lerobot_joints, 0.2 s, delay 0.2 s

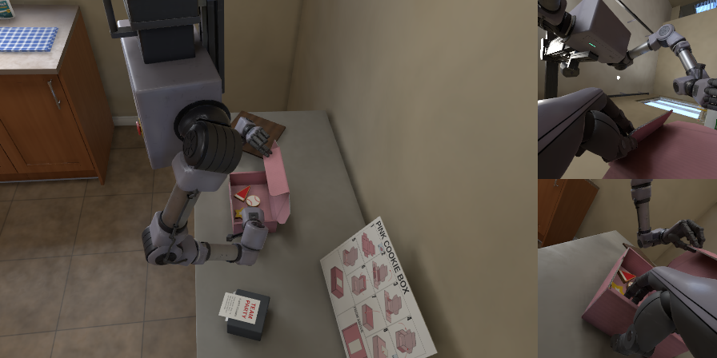R joints -29 -1 88 -121 57 71, 204 -48 46, 10 20 -98, 25 94 22, 52, tips 14 13 124, 24 80 125, 5 80 125, -11 39 64, -27 38 59. L joints 0 11 50 -63 110 16, 338 131 212, 40 -91 -12, 49 32 -81, 0, tips 15 -39 124, 21 -53 127, 5 -51 124, -12 -43 56, -28 -40 51. Torso joints 629. Base. Camera -99 -780 1252, 29 58 -76, 93 -36 8
{"right_j1.pos": -29.5, "right_j2.pos": -0.7, "right_j3.pos": 87.7, "right_j4.pos": -121.2, "right_j5.pos": 57.4, "right_j6.pos": 70.6, "right_grip.pos": 54, "right_thumb_x.pos": 14.5, "right_thumb_y.pos": 13.2, "right_thumb_z.pos": 124.4, "right_index_x.pos": 23.5, "right_index_y.pos": 80.5, "right_index_z.pos": 125.1, "right_middle_x.pos": 5.0, "right_middle_y.pos": 80.4, "right_middle_z.pos": 125.0, "right_ring_x.pos": -11.3, "right_ring_y.pos": 39.1, "right_ring_z.pos": 64.1, "right_little_x.pos": -27.1, "right_little_y.pos": 37.8, "right_little_z.pos": 59.3, "left_j1.pos": 0.2, "left_j2.pos": 10.6, "left_j3.pos": 49.7, "left_j4.pos": -62.5, "left_j5.pos": 109.7, "left_j6.pos": 16.1, "left_grip.pos": 0, "left_thumb_x.pos": 15.1, "left_thumb_y.pos": -38.5, "left_thumb_z.pos": 123.9, "left_index_x.pos": 20.9, "left_index_y.pos": -53.5, "left_index_z.pos": 126.5, "left_middle_x.pos": 5.0, "left_middle_y.pos": -51.0, "left_middle_z.pos": 124.3, "left_ring_x.pos": -11.8, "left_ring_y.pos": -42.9, "left_ring_z.pos": 56.1, "left_little_x.pos": -27.8, "left_little_y.pos": -40.3, "left_little_z.pos": 50.5, "t1.pos": 628.7, "forward.pos": 0.0, "left.pos": 0.0, "turn_left.pos": 0.0}

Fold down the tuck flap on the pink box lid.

{"right_j1.pos": -27.2, "right_j2.pos": -1.1, "right_j3.pos": 83.8, "right_j4.pos": -122.4, "right_j5.pos": 58.5, "right_j6.pos": 71.4, "right_grip.pos": 54, "right_thumb_x.pos": 14.6, "right_thumb_y.pos": 13.3, "right_thumb_z.pos": 124.4, "right_index_x.pos": 23.8, "right_index_y.pos": 79.7, "right_index_z.pos": 125.1, "right_middle_x.pos": 5.0, "right_middle_y.pos": 79.9, "right_middle_z.pos": 124.9, "right_ring_x.pos": -11.2, "right_ring_y.pos": 45.3, "right_ring_z.pos": 82.8, "right_little_x.pos": -27.4, "right_little_y.pos": 37.8, "right_little_z.pos": 59.4, "left_j1.pos": -3.1, "left_j2.pos": 11.7, "left_j3.pos": 56.1, "left_j4.pos": -61.4, "left_j5.pos": 105.1, "left_j6.pos": 24.5, "left_grip.pos": 0, "left_thumb_x.pos": 14.5, "left_thumb_y.pos": -59.5, "left_thumb_z.pos": 114.5, "left_index_x.pos": 19.4, "left_index_y.pos": -36.9, "left_index_z.pos": 119.0, "left_middle_x.pos": 5.0, "left_middle_y.pos": -44.1, "left_middle_z.pos": 120.3, "left_ring_x.pos": -11.6, "left_ring_y.pos": -42.5, "left_ring_z.pos": 56.1, "left_little_x.pos": -27.4, "left_little_y.pos": -39.6, "left_little_z.pos": 51.0, "t1.pos": 626.9, "forward.pos": 0.0, "left.pos": -0.1, "turn_left.pos": 0.0}
